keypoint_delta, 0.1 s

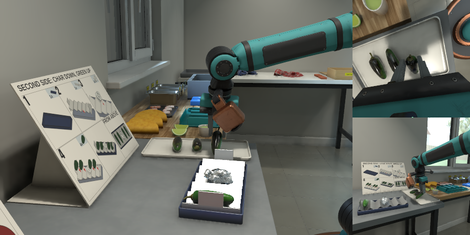R 127 297 1041, -1 97 23, 98 6 -21, 31. Camera 359, 0 23 97, 100 1 0

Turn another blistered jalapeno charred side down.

R477499449536478562527472560
